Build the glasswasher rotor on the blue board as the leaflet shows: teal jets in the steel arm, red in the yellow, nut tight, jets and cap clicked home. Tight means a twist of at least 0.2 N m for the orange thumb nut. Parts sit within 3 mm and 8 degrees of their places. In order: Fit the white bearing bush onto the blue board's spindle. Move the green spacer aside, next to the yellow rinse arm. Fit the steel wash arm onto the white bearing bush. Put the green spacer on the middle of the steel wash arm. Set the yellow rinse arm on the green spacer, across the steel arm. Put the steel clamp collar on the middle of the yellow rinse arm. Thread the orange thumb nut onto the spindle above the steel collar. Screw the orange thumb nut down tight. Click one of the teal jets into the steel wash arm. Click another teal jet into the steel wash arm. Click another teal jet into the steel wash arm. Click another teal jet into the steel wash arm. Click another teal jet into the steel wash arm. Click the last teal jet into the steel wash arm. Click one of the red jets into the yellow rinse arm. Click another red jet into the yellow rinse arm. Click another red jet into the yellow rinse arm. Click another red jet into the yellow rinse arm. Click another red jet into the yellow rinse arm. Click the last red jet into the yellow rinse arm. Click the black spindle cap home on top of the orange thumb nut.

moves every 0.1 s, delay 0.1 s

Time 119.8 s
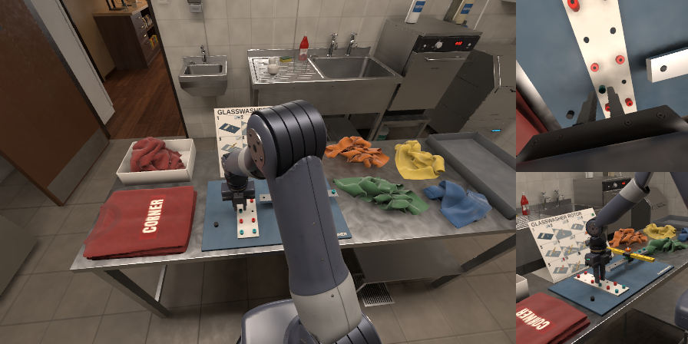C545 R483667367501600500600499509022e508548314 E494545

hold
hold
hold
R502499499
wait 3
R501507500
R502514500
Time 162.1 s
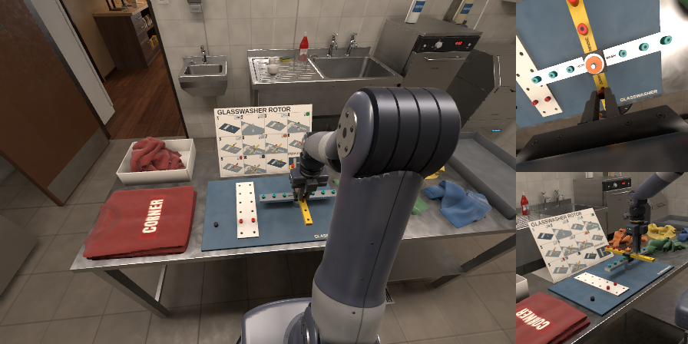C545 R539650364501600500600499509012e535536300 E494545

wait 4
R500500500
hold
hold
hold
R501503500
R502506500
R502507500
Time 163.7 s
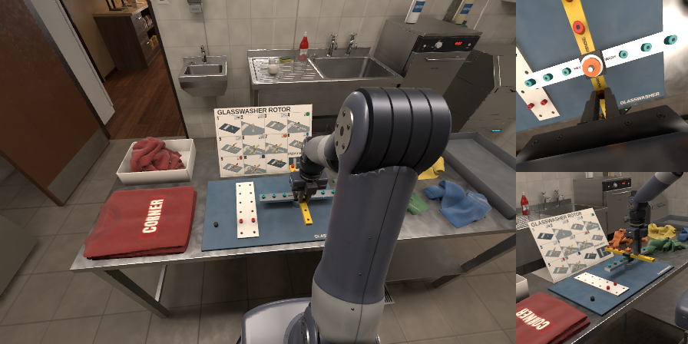C545 R540653365501600500600499509012e535538303 E494545

R500500500
hold
hold
R500500500500500501514
R500500500500500501509
hold
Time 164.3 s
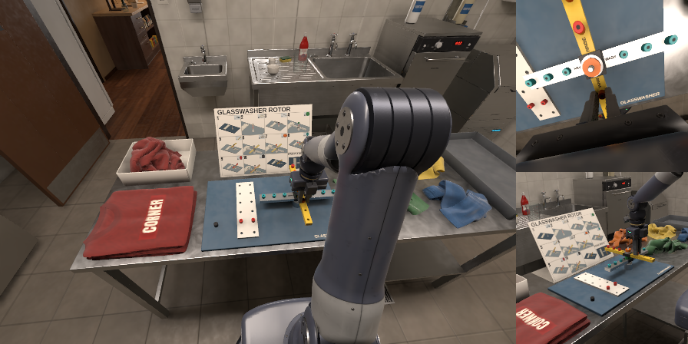C545 R540653364500600499600500509023e536538303 E494545

hold
R500495499
R500488499
R490485498
R473489494
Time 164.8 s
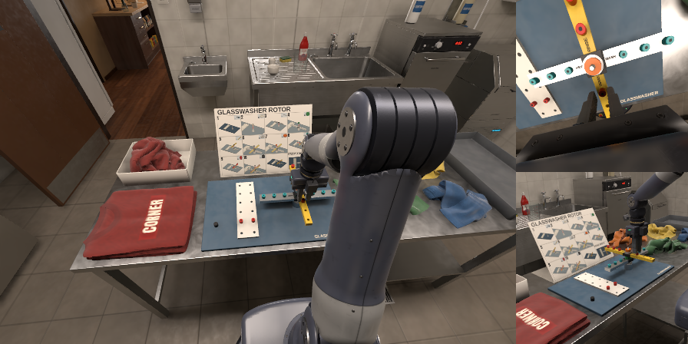C545 R538649364500600500600500509021e535536300 E494545

R458498492
R450510490
R449518490500500500500
R447522489
R450522490
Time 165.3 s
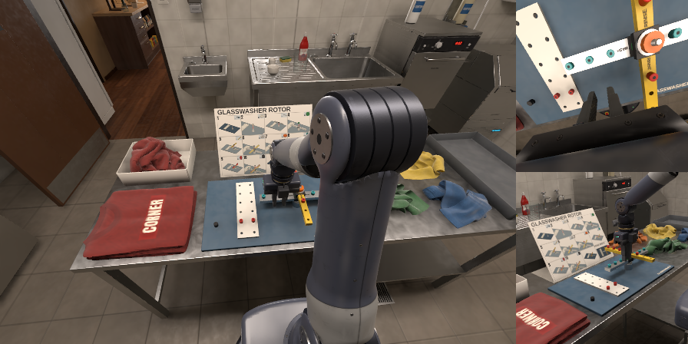C545 R512655360501600500600499509021e525537301 E494545

R459521492
R470519494
R479518495
R486516497
R493513498
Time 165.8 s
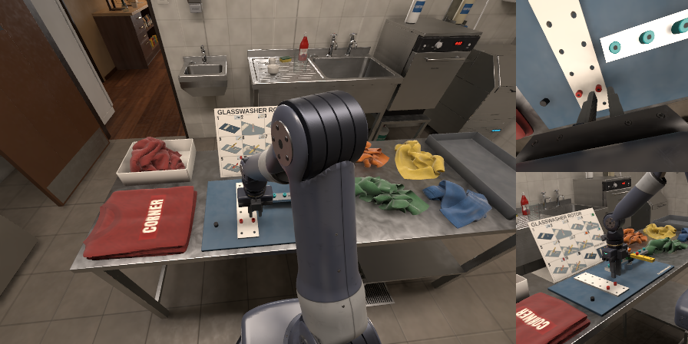C545 R496665357501600500600499509021e516542307 E494545

R498508499
R500503499
hold
hold
R501508499
R501515499
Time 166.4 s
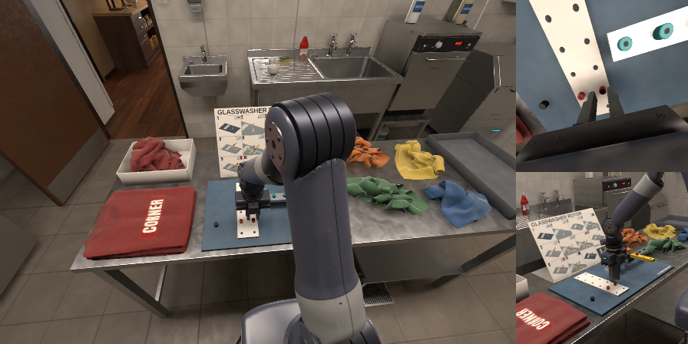C545 R495669357500600500600500509021e514543309 E494545

R501512500
R501504500500500500478
hold
hold
hold
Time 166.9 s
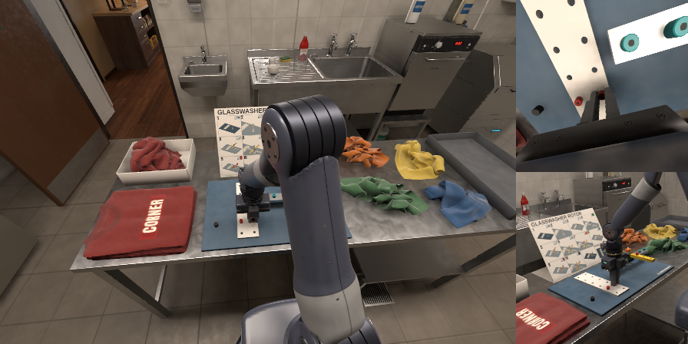C545 R495672357500600500600500509012e514545312 E494545

R500498499
R501492499
R504485499
R516479499
R531475499
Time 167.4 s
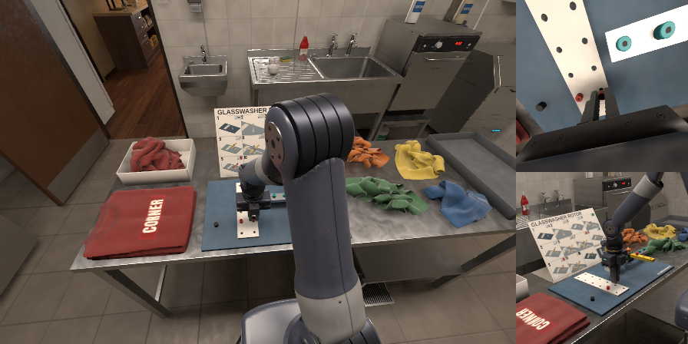C545 R498667357500600500600500509012e517542308 E494545

R544474499
R550475498
R552477498
R551479498
R546482498
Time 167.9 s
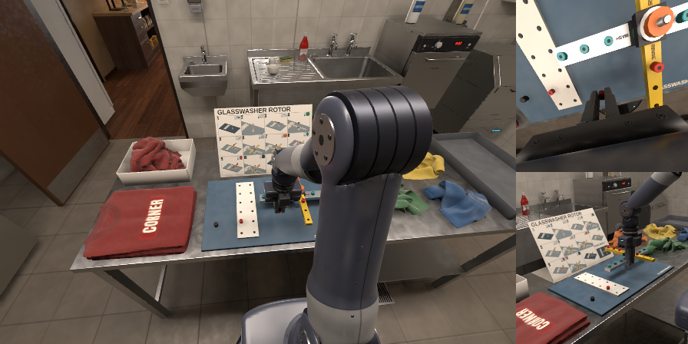C545 R524654356500600500600500509012e530535297 E494545

R538485499
R531490500
R524494499
R517499499
R511502500
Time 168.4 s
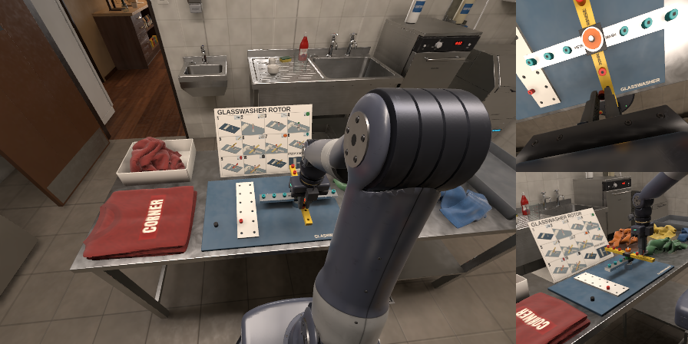C545 R539649355500600500600500509012e535534293 E494545

hold
hold
R500500499
hold
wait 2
R500503500
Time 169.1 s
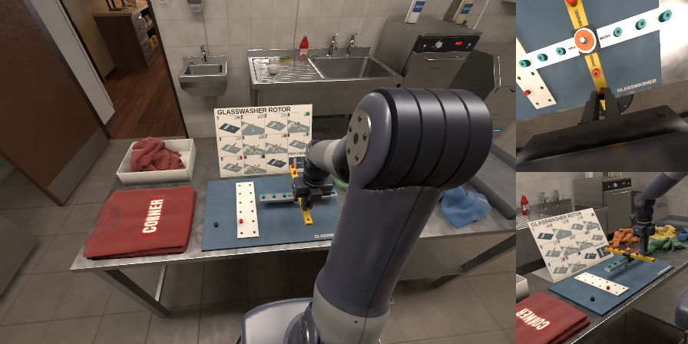C545 R540650355500600500600500509012e535534294 E494545

R501507500
R501508499
R501506499501500500500
R500507500
R500507499
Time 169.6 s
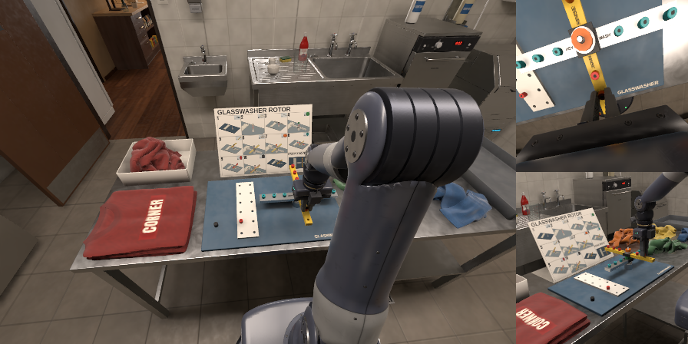C545 R540653355500600500600500509012e536535296 E494545

R500503499
R500500499
R500499499
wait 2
R500499499500500500515
R501499499500500500509
hold
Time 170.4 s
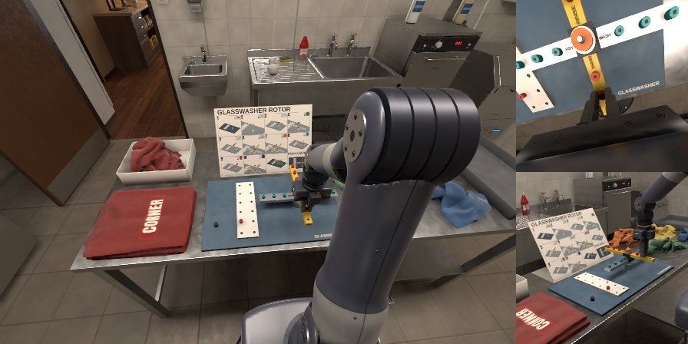C545 R540653355501600500600499509022e536535296 E494545

hold
R500496500
R499489500
R490485499
R475487499
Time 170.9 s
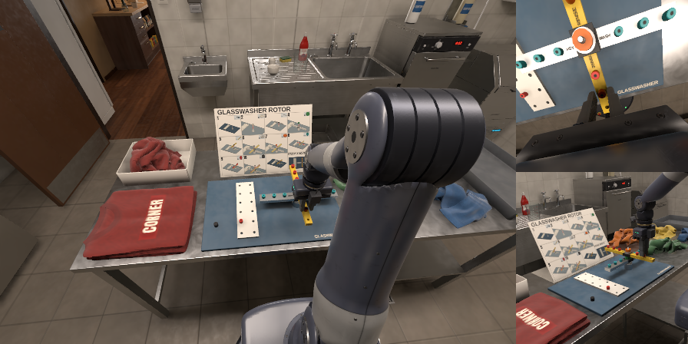C545 R540650355501600500600499509021e535534293 E494545

R461495500
R452507501
R447516500
R447519500
R447520500
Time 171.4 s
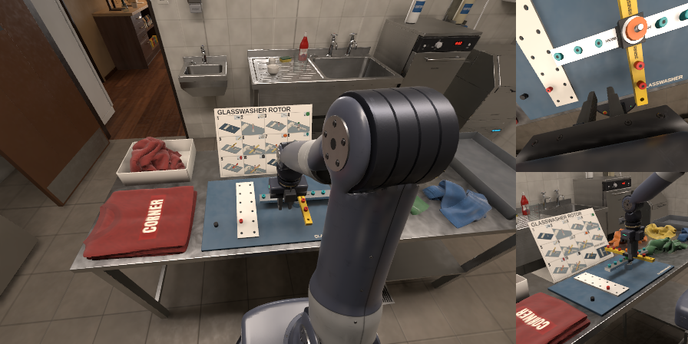C545 R516652356501600500600499509021e526535297 E494545

R447521500
R451520499
R459517499
R468515500
R478512500
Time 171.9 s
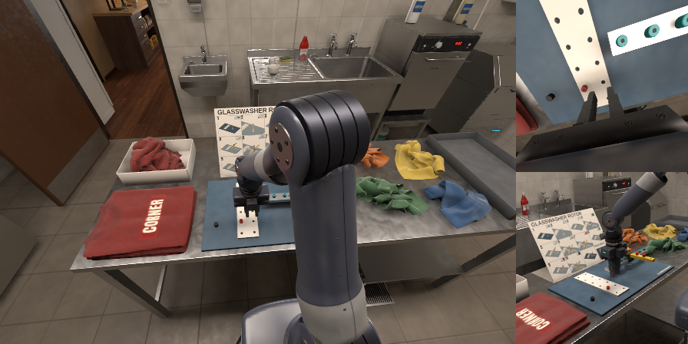C545 R491663356501600501600499509021e513542305 E494545

R486510499
R490509499
R495507500
hold
hold
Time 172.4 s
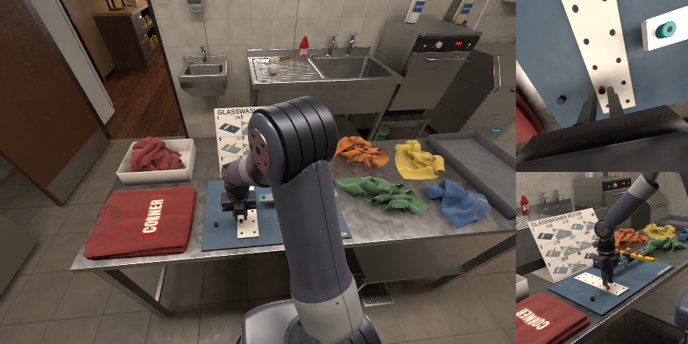C545 R484668356501600501600499509021e509544308 E494545

R501499499
hold
R501503499
R501511499
R501513500
R501507500
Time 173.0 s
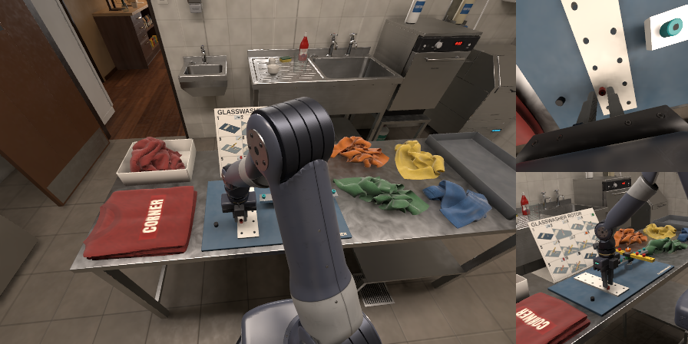C545 R484671356501600501600499509021e508546310 E494545

R501502499500500500478
hold
hold
hold
R501495500
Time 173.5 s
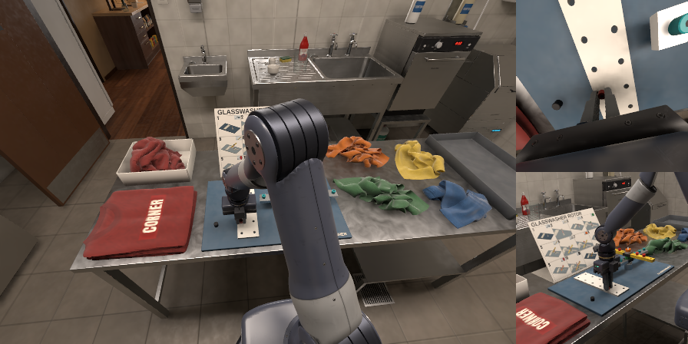C545 R484672356501600500600499509012e508546311 E494545

R501488500
R510482498
R524479495
R538478493
R547479492
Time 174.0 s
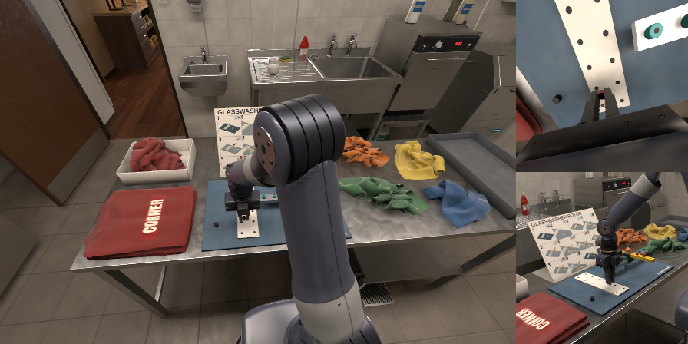C545 R491664355500600501600499509012e515540304 E494545

R553480492
R555481491
R555482491
R553483490
R550485491
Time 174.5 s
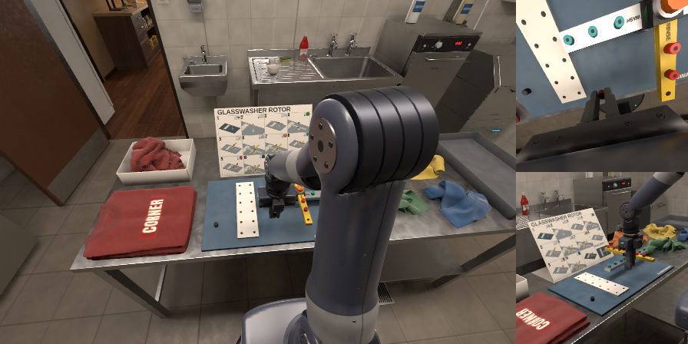C545 R519654350500600500600500509012e530533291 E494545

R543488493
R534491495
R526494495
R520498496
R514502498
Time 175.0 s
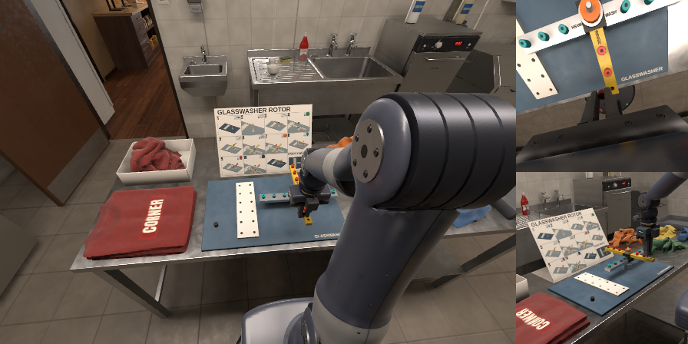C545 R538649346500600500600500509012e535531286 E494545

R509503499
hold
hold
hold
R500504499
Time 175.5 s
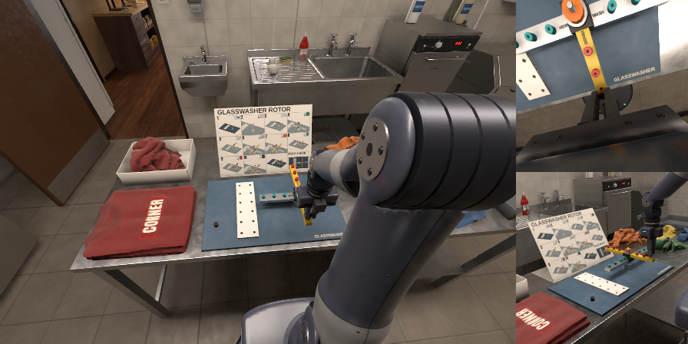C545 R541650346501600500600499509012e535532286 E494545

R500507499
R500507500
R501506500
R501507499
R500507499
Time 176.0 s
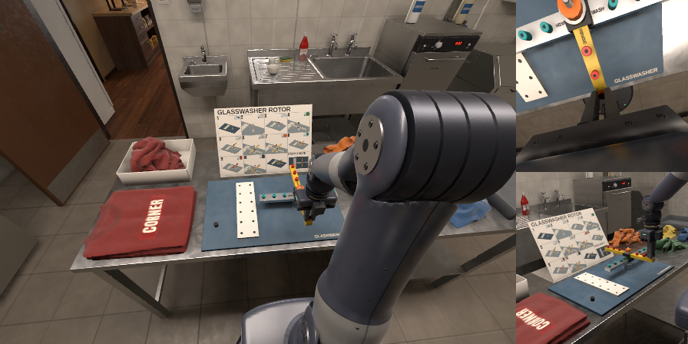C545 R541653346501600500600499509012e536532289 E494545

R501503499
R501500499499500500500
hold
hold
R501500499500500500515
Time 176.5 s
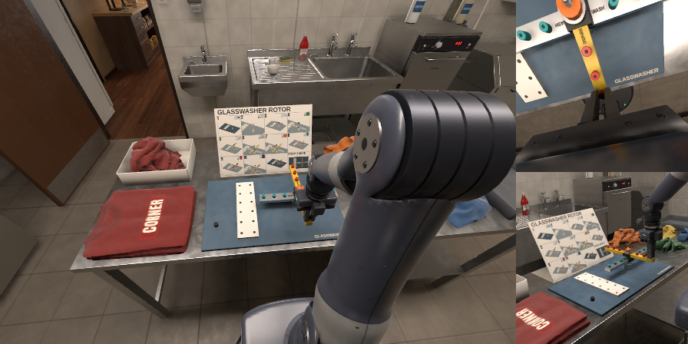C545 R541653346501600500600500509012e536532289 E494545

R501500499500500500509
hold
hold
R500498500
R499490500
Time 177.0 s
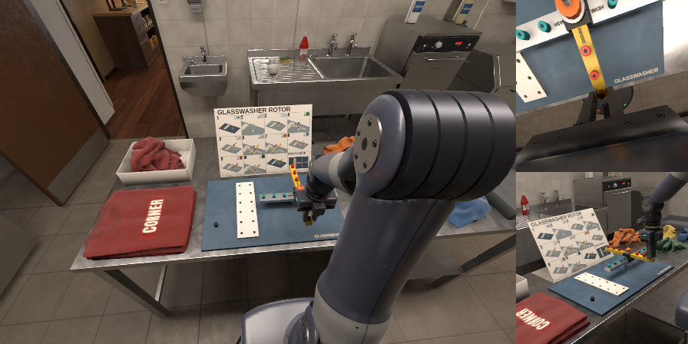C545 R541653346501600500600500509021e536532289 E494545

R495483500500500500505
R478485501
R460492503
R447502505
R441511506
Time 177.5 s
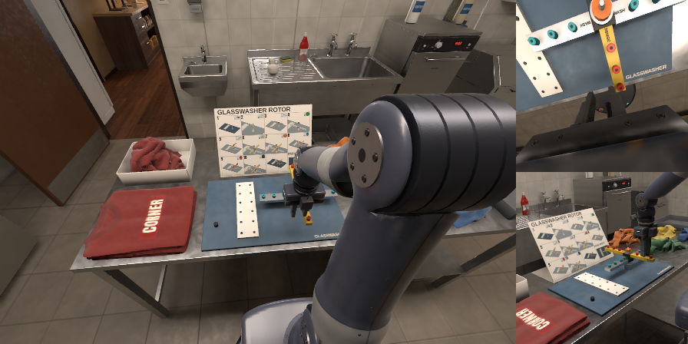C545 R526648347501600500600499509026e531532287 E494545

R440516505
R439517505
R440517505
R442517505
R441518505
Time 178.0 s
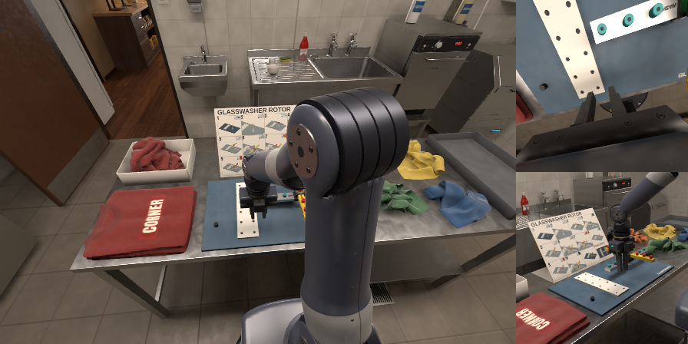C545 R494657351502600500600498509026e517537298 E494545

R441517505
R448516504
R453515503
R465513502
R474512502
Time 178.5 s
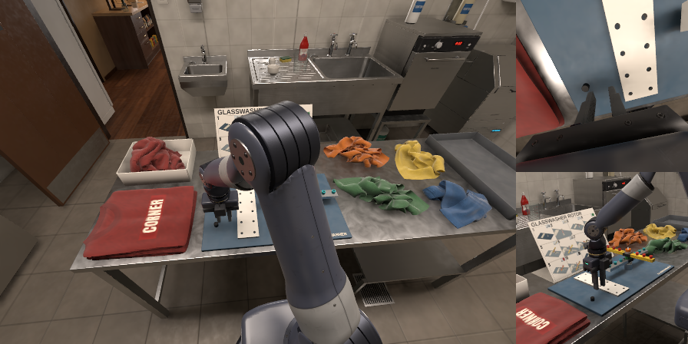C545 R467665353502600500600498509026e501546306 E494545

R484510501
R490509500
R496505500
hold
hold
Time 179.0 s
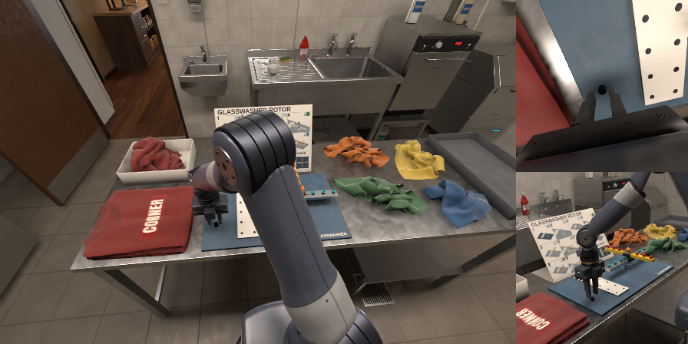C545 R462669354501600500600499509026e497549308 E494545

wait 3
R502499500
hold
hold
R501499499
hold
R501503499
R500511500
R500513500
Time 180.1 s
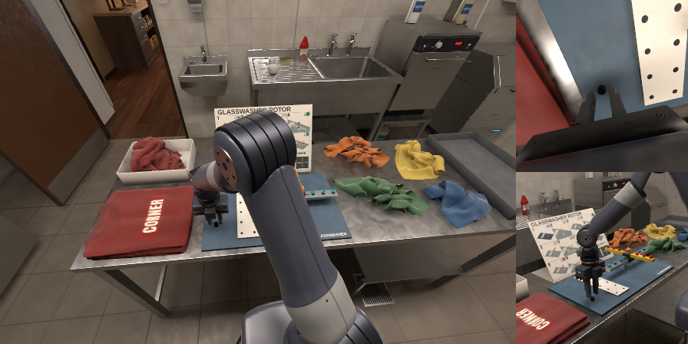C545 R462671354501600500600499509026e496550310 E494545

R500507500
R501501500500500500473
hold
hold
hold
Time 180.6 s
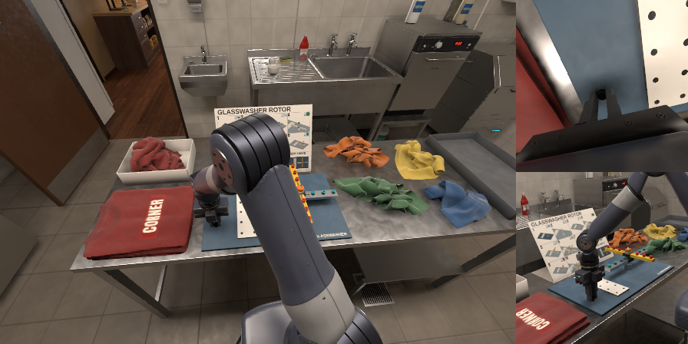C545 R461674354501600500600499509015e496552310 E494545

hold
hold
R503495500
R506488501
R517482504
R532479509
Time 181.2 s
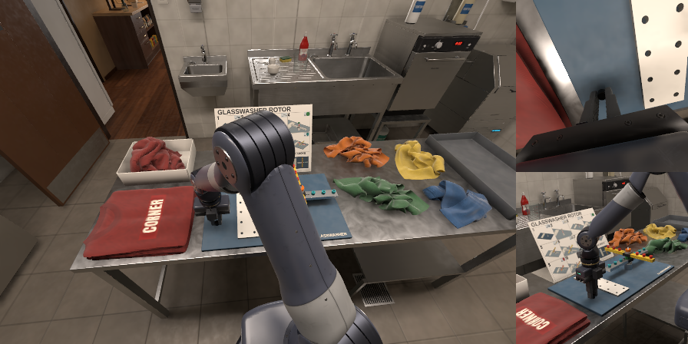C545 R465669355501600500600499509014e499549309 E494545

R546477513
R553478515
R556478517500500500500
R556479517
R557479517
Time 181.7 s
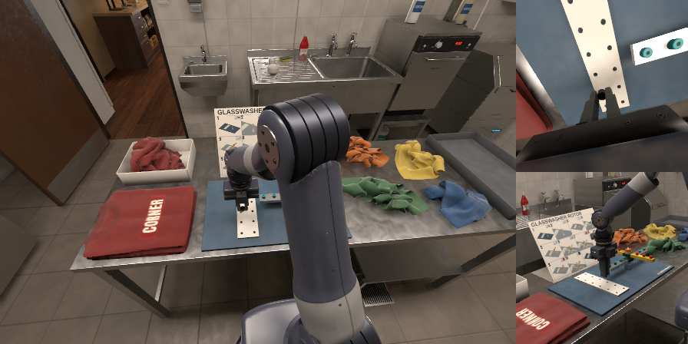C545 R492657363500600500600500509014e516541306 E494545

R557480517
R557480518
R556480517
R555480516
R548483514
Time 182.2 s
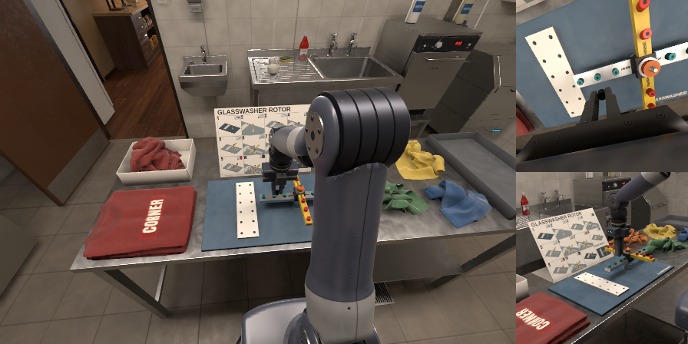C545 R522647372500600500600500509014e529538304 E494545

R540487513
R531492509
R523497506
R516501504
R509503502
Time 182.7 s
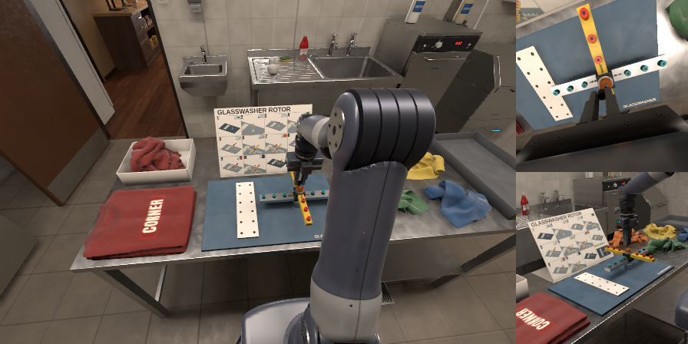C545 R538643377500600499600500509014e535539306 E494545

R504501501
R501500500
hold
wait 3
R499500499
hold
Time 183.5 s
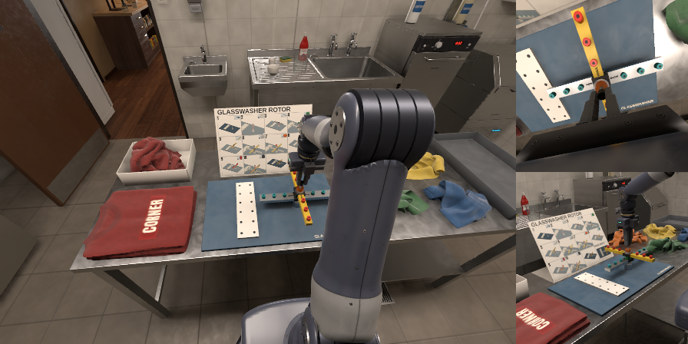C545 R539644377501600499600500509014e535540307 E494545

hold
hold
R500502500
R500505500
R500506500
R500505499
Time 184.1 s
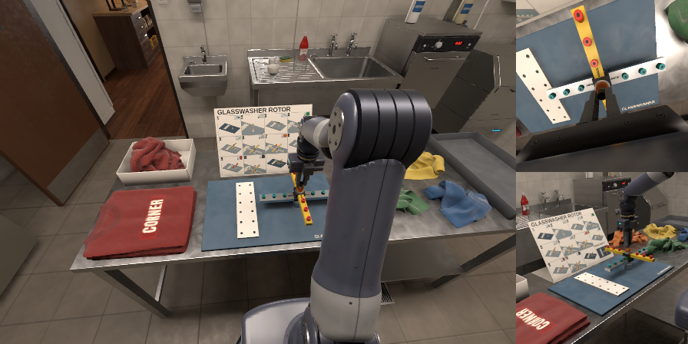C545 R538646377501600499600499509014e535540308 E494545

R500506499
R500506499
R500507499
R500507499
R500504499
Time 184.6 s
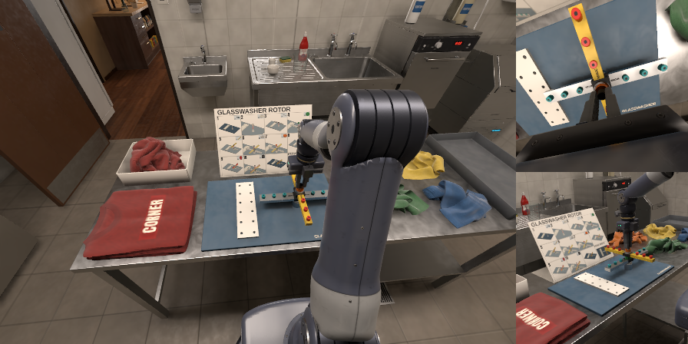C545 R539648378501600500600499509014e535541309 E494545

R499501499
R499500499
hold
hold
R500500499500500500514
hold
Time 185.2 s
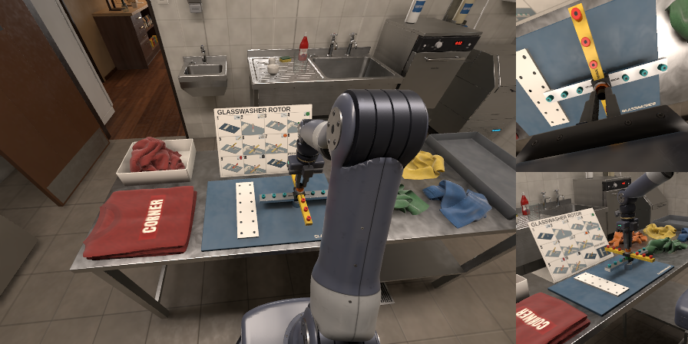C545 R539647377501600500600499509017e535541309 E494545

hold
R500499499500500501500
R500494499500500501516
R500487499
R501474497
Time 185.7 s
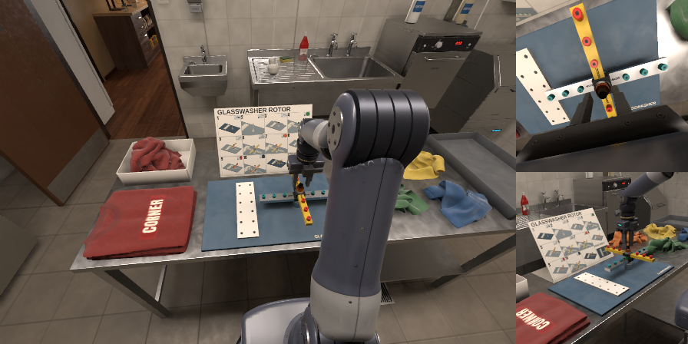C545 R538645377500600500600500509045e535540307 E494545

R501460494
R502455485
R503462473
R503472468
R503481471
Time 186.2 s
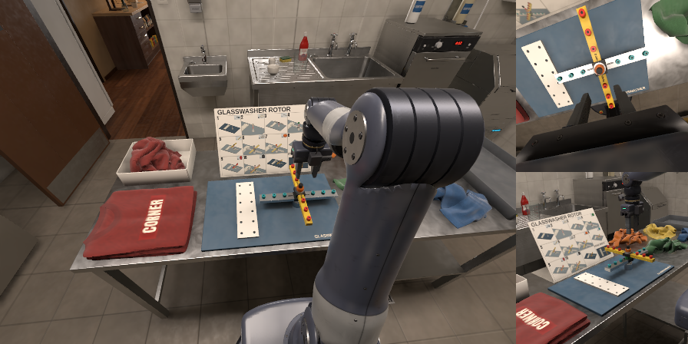C545 R539626367500600500600500509044e535533291 E494545

R503488479
R502492485
R501495490
hold
hold
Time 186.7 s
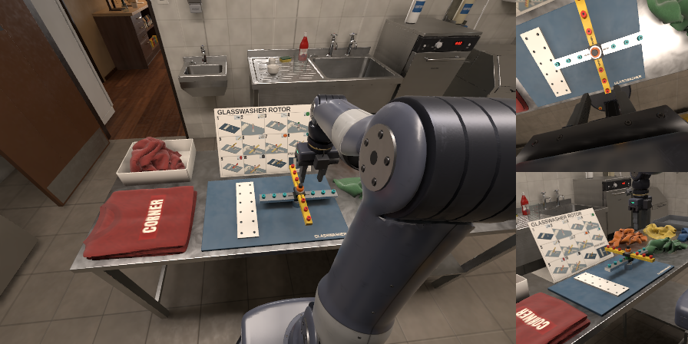C545 R540621360500600500600500509044e535531283 E494545

hold
hold
hold
hold
hold
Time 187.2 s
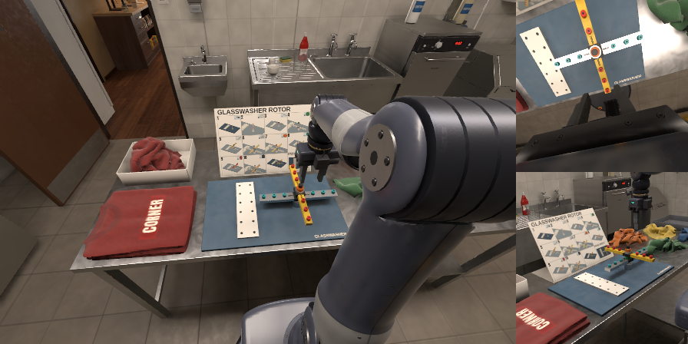C545 R540622360500600500600500509044e535531283 E494545

hold
hold
hold
hold
hold
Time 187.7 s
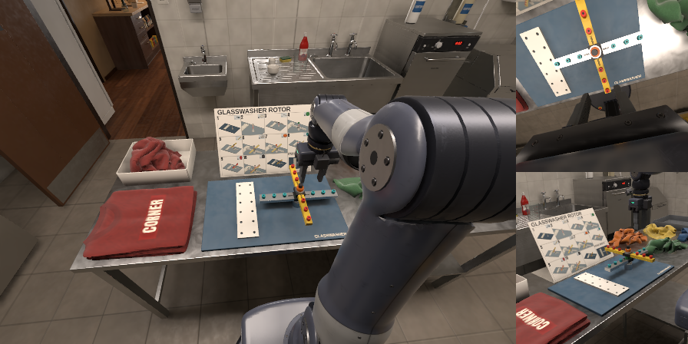C545 R540622360500600500600500509044e535531283 E494545

done
